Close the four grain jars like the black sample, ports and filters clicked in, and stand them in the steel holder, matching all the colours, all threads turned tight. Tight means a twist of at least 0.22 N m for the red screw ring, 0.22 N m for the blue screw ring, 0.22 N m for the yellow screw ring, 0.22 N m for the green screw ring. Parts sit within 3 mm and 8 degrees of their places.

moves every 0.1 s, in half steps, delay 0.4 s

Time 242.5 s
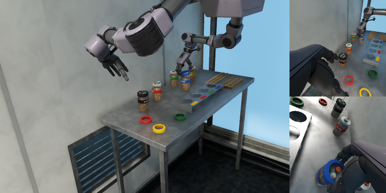C523 R561637674518598505410518459058t515511624i524584625m505584625r488543556l472540550e619573620 L472589533549587508516500401096t515512623i526395624m505394625r484394622l460398603e499531442

R503508500
hold
R499500499
hold
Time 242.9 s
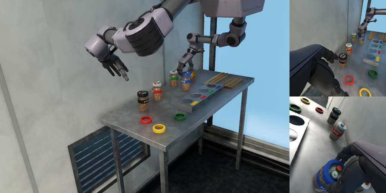C523 R562639674501600498409501459058t516511624i524584625m505584625r488543556l472540550e626571623 L472589533549587508516500401096t515512623i526395624m505394625r484394622l460398603e499531442

hold
hold
hold
hold
R502508496
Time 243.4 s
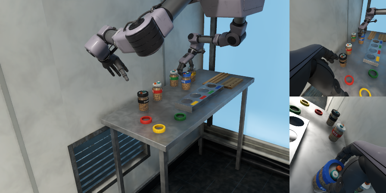C523 R561639674501600498409500459058t516511624i524583625m505584625r488543556l472540550e626571624 L472589533549587508516500401096t515512623i526395624m505394625r484394622l460398603e499531442

R504514493501500501500t502539490i499480497m500482496
R505516490t502541489i499479497m500481496
R506520489503506500500
R505520490503530500500t504541489
R505520490500560500500
R505520490499586499500
R505520490499600499500
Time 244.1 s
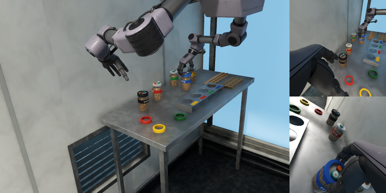C523 R562639674500600499409499459057t515511624i524583625m505584625r488543556l472540550e627571622 L472589533549587508516500401096t515512623i526395624m505394625r484394622l460398603e499531442

R505520490499608499500
R506520492499610499500
R506520492499610499500
R505520490500608497500
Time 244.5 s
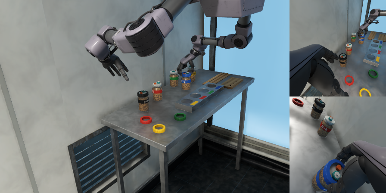C523 R561639674499600500400499504057t514511624i524583625m505584625r488543556l472540550e635575610 L472589533549587508516500401096t515512623i526395624m505394625r484394622l460398603e499531442

R505520490500610497500
R505520490499608499500
R505520490499608499500
R505520490497610497500
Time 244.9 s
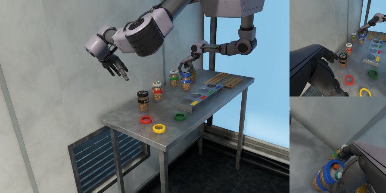C523 R561639674499600500432499573057t514511624i524583625m505584625r488543556l472540550e628579593 L472589533549587508516500401096t515512623i526395624m505394625r484394622l460398603e499531442

R505520490497612497500
R506520492497606497500
R505520490497594497500
R505518490497578497500
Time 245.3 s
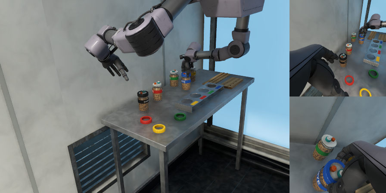C523 R561639674498600501502499600057t514512624i524583625m505584625r488543556l472540550e612579588 L472589533549587508516500401096t515512623i526395624m505394625r484394622l460398603e499531442

R503508494496548498500
R500500497t503531494i499484499m500484498
R500498497t501511499i500494500m500494499
Rt500499500i500501500m500500499
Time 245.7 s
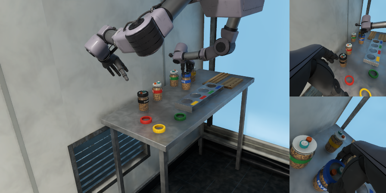C523 R561640674500600502567499574057t514512624i524583625m505584625r488543556l472540550e597575596 L472589533549587508516500401096t515512623i526395624m505394625r484394622l460398603e499531442

Rm500500499
Ri500501500m500501500
Rt500500499
Rt500498500i500503500m500503501
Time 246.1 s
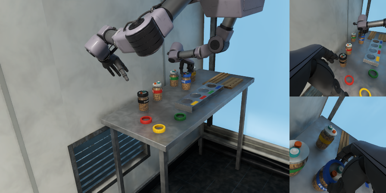C523 R561639674500600500577499563059t514511624i524584625m505585625r488543556l472540550e595575598 L472589533549587508516500401096t515512623i526395624m505394625r484394622l460398603e499531442

Rt500493500i501506500m500507500r500499503l500499503
Rt501493500i501507500m500508500r500499505l500499504
Rt501496500i500503500m500504500r500499505l500499505
R500500500500496500500r500499505l500499505
R500500500500468500500t500498500i500502500m500502500r500499504l500499504
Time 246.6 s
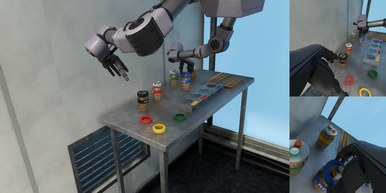C523 R561639674500600500577500563067t514506624i524588625m505589625r488543557l472540551e595574598 L472589533549587508516500401096t515512623i526395624m505394625r484394622l460398603e499531442

R500502500500434500500i500502500m500502500r500498504l500499504
R503504497500406500500i500501500m500501500
R503502497501392501500m500499500
R504500499501382501500m500498500
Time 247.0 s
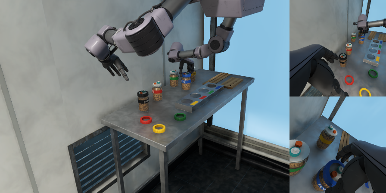C523 R561639674500600500571500570076t515502624i525592625m505594625r489541563l473538557e597575597 L472589533549587508516500401096t515512623i526395624m505394625r484394622l460398603e499531442

R503498500501380501500
R501498501501382501500
R501498501501382501500
R503500500500384503500
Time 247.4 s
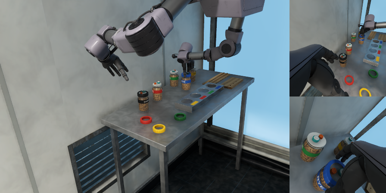C523 R561640674500600499505501600078t515501624i525593625m505594625r489540566l473538560e613579588 L472589532549587507516500401096t515512623i526395624m505394625r484394622l460398603e499531442

R501498501499382501500
R501498501499380501500
R499498501499382501500
R500498500499380501500
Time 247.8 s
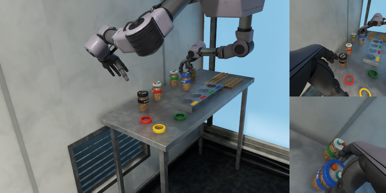C523 R561640674501600500429500570078t515501624i525593625m505593625r489540566l473538560e629579595 L472589533549587508516500401096t515512623i526395624m505394625r484394622l460398603e499531442

R500498503497380503500
R500498503496382501500
R499496501497380500500
R499498499497382500500
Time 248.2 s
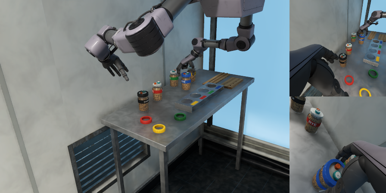C523 R562640674501600501400501491078t515501624i525593625m505593625r489540566l473538560e632574615 L472589533549587508516500401096t515512623i526395624m505394625r484394622l460398603e499531442

R499498499497382500500t500504500i500497500m500498500
R499496499499394499500t500508500i499494500m500495500
R499496499499412499500m500495500
R500498497497448497500t500507500i499494500m500495500
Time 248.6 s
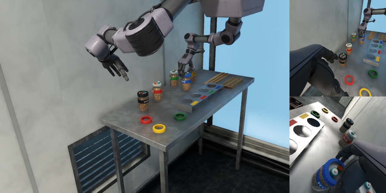C523 R562640674500600501441500419078t515501624i525593625m505593625r489540566l473538560e612567630 L472589533549587508516500401096t515512623i526395624m505394625r484394622l460398603e499531442

R500498500500480497500t500506500i499494500m500495500
R503498500500496497500t500506500i499494500m500495500
Rt500500501i500499500m500495500
Rt501508500i500497500m500497500
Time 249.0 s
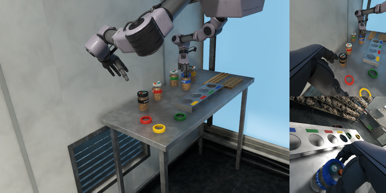C523 R561639674499600499497499400064t515508624i524587625m505588625r489540566l473538560e592557636 L472589533549587508516500401096t515512623i526395624m505394625r484394622l460398603e499531442

R500500500t502525497i499489499m500491498r500501498l500500498
Rt503539491i499481498m500484496r500500497
Rt503541490i498479498m500481496l500500497
Rt504542489i498477497m500480495r500500497
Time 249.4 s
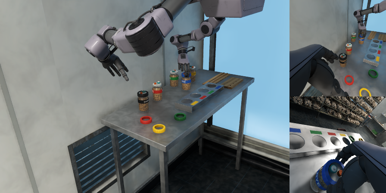C523 R561639674500600500499500400061t515509624i524585625m505585625r489540566l473538560e591557636 L472589533549587508516500401096t515512623i526395624m505394625r484394622l460398603e499531442

Rr500500497l500500498
Rl500500498
R503506497r500500497l500500498
R504512496
R504516493r500501497l500501498
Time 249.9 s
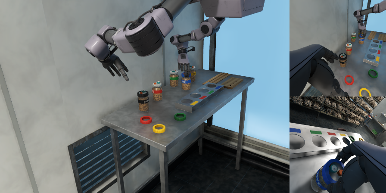C523 R561639674500600500499500400058t514512624i524584625m505584625r489540562l473538556e591557636 L472589533549587508516500401096t515512623i526395624m505394625r484394622l460398603e499531442

R506520492500506500500
R507520490500534500500
R509520492500566500500i498478497r500501499l500501498
R509520492500594500500
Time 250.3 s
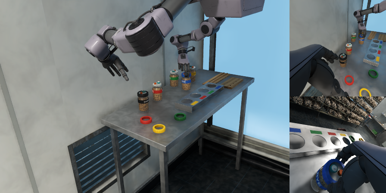C523 R561639674500600500499500400057t514512624i524585625m505584625r489540559l473538554e591557636 L472589533549587508516500401096t515512623i526395624m505394625r484394622l460398603e499531442

R507520493500610500500
R509520492500618500500r500501499l500501499
R509520492499622501500
R509520492499618501500
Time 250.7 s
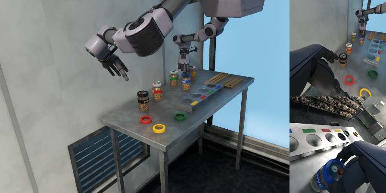C523 R562640674500600500468500405057t513512624i524584625m505584624r488542557l472539552e605564632 L472589533549587508516500401096t515512623i526395624m505394625r484394622l460398603e499531442

R509520492500618500500
R507520490500620500500
R509520492500618500500
R509520492500616500500
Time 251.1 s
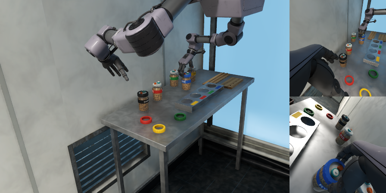C523 R562640674500600500408500460057t513512624i524584625m505584624r488543556l472540551e630572620 L472589533549587508516500401096t515512623i526395624m505394625r484394622l460398603e499531442

R507520490499614499500
R506520489499612499500
R505520490499614499500
R503520489500614497500
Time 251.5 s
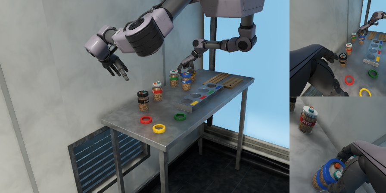C523 R562640674500600500410499544057t513512624i524585625m505584624r488543556l472540551e634577600 L472589533549587508516500401096t515512623i526395624m505394625r484394622l460398603e499531442

R503520489500618497500
R503520489500620497500
R503520492499620499500
R503520492499610499500
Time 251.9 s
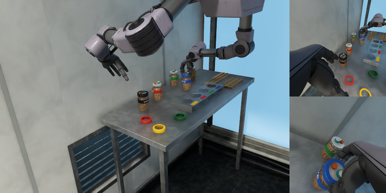C523 R562640674499600500470500595057t514512624i524585625m505584624r488543556l472540551e620579588 L472589533549587508516500401096t515512623i526395624m505394625r484394622l460398603e499531442

R505518490497592497500
R502510493497560497500
R499502496497526497500t504536492i499481498m500483497
R499500499t501515498i499492500m500493499
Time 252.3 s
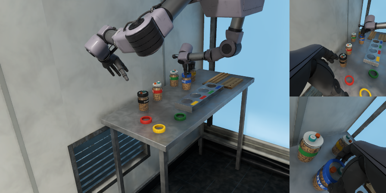C523 R562640674499600501550500586057t513512624i524584625m505584624r488543556l472540551e602577592 L472589533549587508516500401096t515512623i526395624m505394625r484394622l460398603e499531442

R499500499t500499500i500501500m500499500
Rm500500499
Rm500501500
Rt500501500i500501500
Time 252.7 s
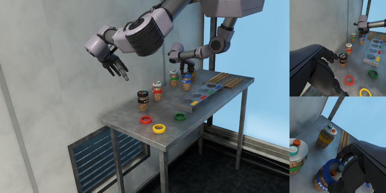C523 R562640673500600501578500563058t513512624i524585625m505585625r488543556l472540551e596575597 L472589533549587508516500401096t515512623i526395624m505394625r484394622l460398603e499531442

Rt500499500i500502500m500502500
Rt501494500i501506500m500505500r500499502l500499502
Rt501491500i501507500m500508500r500499505l500499504
Rt501494500i500504500m500505500r500499505l500499504
R500500500500498500500t501498500r500499505l500499505
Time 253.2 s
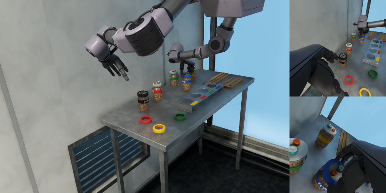C523 R562640673500600500578500563063t513509624i524587625m505587625r488543556l472540551e595575597 L472589533549587508516500401096t515512623i526395624m505394625r484394622l460398603e499531442

R500500500500472500500t501498500i500502500m500503500r500499505l500499504
R501500501500440500500i500501500m500502500r500499505l500499504
R504502499500412500500m500500501
R503500500501394501500i500499500
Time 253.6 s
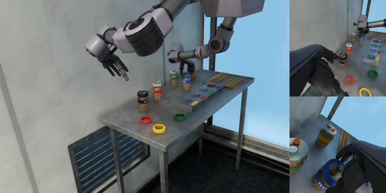C523 R562640673500600500577500563076t514502624i525593625m505594625r488541561l473539555e595575597 L472589533549587508516500401096t515512623i526395624m505394625r484394622l460398603e499531442

R503500500501384501500m500498500
R504498502501380501500
R504498502501382501500
R503498503500386503500
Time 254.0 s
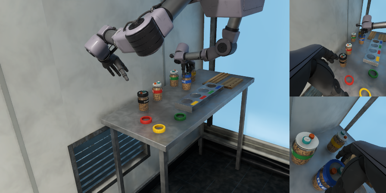C523 R562640673500600500531500595079t515500624i525594625m505595625r489540566l473538559e608578589 L472589533549587508516500401096t515512623i526395624m505394625r484394622l460398603e499531442

R501498501499386501500
R500498503499384501500
R500498503500382503500
R500498503500382503500
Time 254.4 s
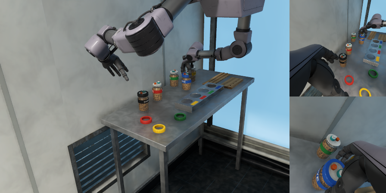C523 R562640673500600500449500586078t515500624i525594625m505593625r489540566l473538559e626579591 L472589533549587508516500401096t515512623i526395624m505394625r484394622l460398603e499531442

R499496501499380501500
R499496501497382500500
R497496503496382501500
R499498501496380501500
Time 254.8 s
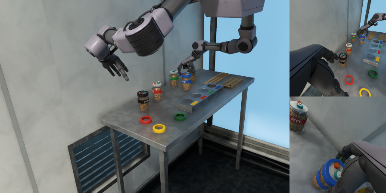C523 R563640674501600501402501519078t515500624i525594625m505593625r489540566l473538559e635575609 L472589533549587508516500401096t515512623i526395624m505394625r484394622l460398603e499531442

R497496500497382500500
R497496500499382499500t500501500i500498500m500499500
R496496498499392499500t500505500i500495500m500495500
R497496497497406500500t500506500i499494500
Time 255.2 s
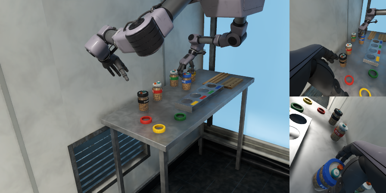C523 R562640674500600501421500439078t515500624i525594625m505593625r489540566l473538559e621570626 L472589533549587508516500401096t515512623i526395624m505394625r484394622l460398603e499531442

R500496497497438497500i499494500m500495500
R500496497499472499500t500505500i499494500m500495500
Rt500505500i499494500m500495500
Rt500505500i500499500m500495500
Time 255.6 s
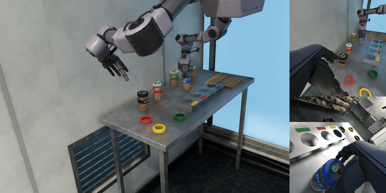C523 R562640674499600500486500401071t515504624i524589625m505590625r489540566l473538559e596560634 L472589533549587508516500401096t515512623i526395624m505394625r484394622l460398603e499531442

R499500501500500497500t500500501i500501500m500495500
Rt500503500i500498500m500499500
Rt501519499i499489500m500492499r500500498l500500499
Rt502535493i499482498m500485497r500500497l500500497
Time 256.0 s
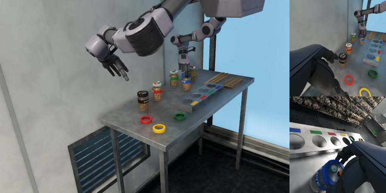C523 R562639673499600500498500400062t515508624i524585625m505585625r489540566l473538559e592558635 L472589533549587508516500401096t515512623i526395624m505394625r484394622l460398603e499531442

Rt503542490i498479497m500481495
Rr500500497
Rt504541490i498478497m500479495r500500497l500500498
R501504499t504541489l500500498
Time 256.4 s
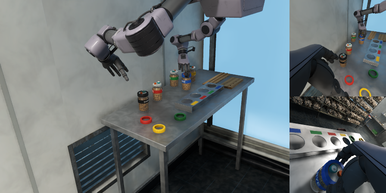C523 R562639674500600500499500400059t515509625i524583625m505583625r489540564l473538558e591557635 L472589533549587508516500401096t515512623i526395624m505394625r484394622l460398603e499531442

R504510496r500500497l500500498
R506516495l500501498
R506518492
R506520492500524500500r500501498l500501498
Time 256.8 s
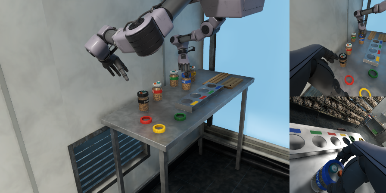C523 R562639674500600500498500400058t514511625i524583625m505583625r489540561l473538555e591557635 L472589533549587508516500401096t515512623i526395624m505394625r484394622l460398603e499531442

R506520492500558500500
R507520493500588500500
R507520493500608500500r500501499l500501498
R507520493500616500500
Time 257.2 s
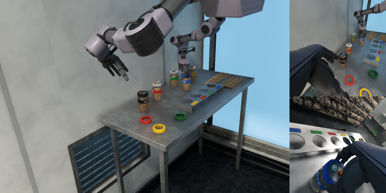C523 R562640674500600500492500400058t514511624i524583625m505583625r488541558l473539553e593558635 L472589533549587508516500401096t515512623i526395624m505394625r484394622l460398603e499531442

R507520493500620500500
R507520493500624500500
R507520493500624500500
R509520495500622500500
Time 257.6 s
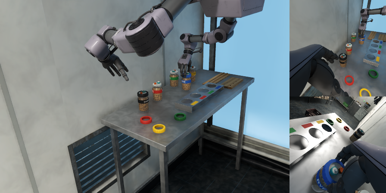C523 R562640674500600500430500429058t514511624i524583625m505583625r488542557l472540551e616568628 L472589533549587508516500401096t515512623i526395624m505394625r484394622l460398603e499531442

R509520495500618500500
R509518495499618499500
R507518493499612499500
R506520492500610497500
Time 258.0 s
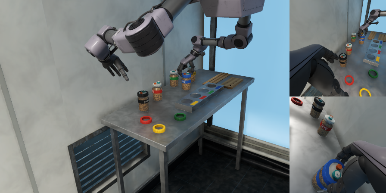C523 R562640674499600500400499508058t514511624i524583625m505583625r488542556l472540551e635575612 L472589533549587508516500401096t515512623i526395624m505394625r484394622l460398603e499531442

R507520490500608497500
R506518489500606497500
R505518490500596497500
R505518490499576499500
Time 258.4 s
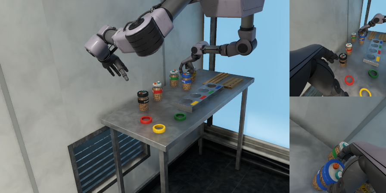C523 R562640674499600500438499579058t514511624i524583625m505583625r488542556l472540551e629579593 L472589533549587508516500401096t515512623i526395624m505394625r484394622l460398603e499531442

R505518490499542499500
hold
R506518492497504497500
hold
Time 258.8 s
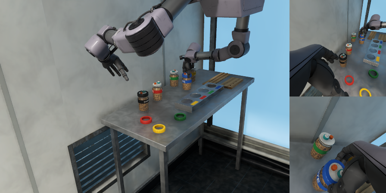C523 R562640674499600501500499600057t512511624i524583625m505583625r488542556l472540551e616579587 L472589533549587508516500401096t515512623i526395624m505394625r484394622l460398603e499531442

hold
R502508496
R497496497497500500500
R493486490500492497500
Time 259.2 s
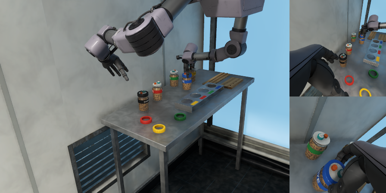C523 R562640674500600501506499600057t512511624i524583625m505583625r488542556l472540551e615579587 L472589533549587508516500401096t515512623i526395624m505394625r484394622l460398603e499531442

R488476478502480496500
R484472468506458492500
R483476464509440489500
R484476463512432489500
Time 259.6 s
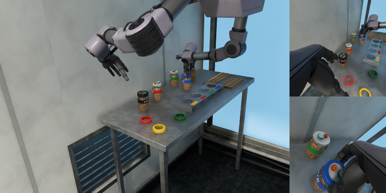C523 R562639673501600501504499600058t513510624i524583625m505583625r488542556l472540551e614579587 L472589533549587508516500401096t515512623i526395624m505394625r484394622l460398603e499531442

R484478466513432491500
R486482464514430492500
R487486466514430492500
R490486469516432493500
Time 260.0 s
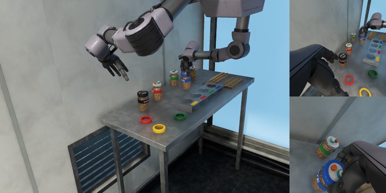C523 R559634666506599508466495594058t513510624i524583625m505583625r488542556l472540551e618579578 L472589532549587507516500401096t515512623i526395624m505394625r484394622l460398603e499531442

R490486469517430498500
R491488467517430501500
R491488470517430501500 L503502503t500499501i500501501m500502500r500502500l500501501
R491488470517430503500 L511506514504496499500t500496501i500505501m500505500r500505500l501503502
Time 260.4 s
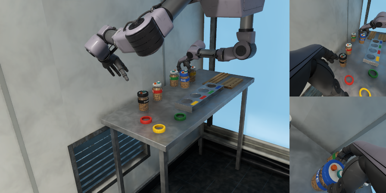C523 R556631659505597522424489565058t513510624i524583625m505583625r488542556l472540551e623578572 L472589533549587507516500401096t515512623i526395624m505394625r484394622l460398603e499531442

R491486470515430505500t503541490r500501499 L523512530509492497500t500496501
R494488470514430509500 L541524549516488493500t500496501i500504500m500505500r500505500
R492488471512430510500 L555536564523482489500t500495500i500499499m500505500r500505500l501504502
R495488472511428512500 L567546577532474487500t500496500i500497498
